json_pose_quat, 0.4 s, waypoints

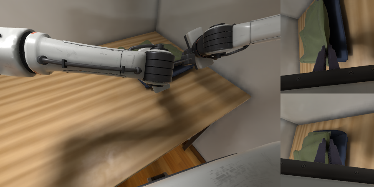R 562 -361 846, 71 -27 -64, -70 -22 -68, 10. L 503 -174 846, 72 -27 -64, -69 -22 -69, 8. Base. Head -16 50. Camera 144 -21 1160, 62 -18 -77, -27 -96 0
{"right": {"position": [0.562, -0.361, 0.846], "rotation": [0.153, -0.673, 0.607, -0.393], "gripper": 0.010}, "left": {"position": [0.503, -0.174, 0.846], "rotation": [0.155, -0.674, 0.606, -0.393], "gripper": 0.008}, "base": [0.000, 0.000, 0.000], "head": [-0.278, 0.872]}

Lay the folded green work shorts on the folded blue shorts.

{"right": {"position": [0.552, -0.362, 0.838], "rotation": [0.148, -0.676, 0.607, -0.391], "gripper": 0.005}, "left": {"position": [0.493, -0.175, 0.838], "rotation": [0.148, -0.674, 0.609, -0.391], "gripper": 0.004}}
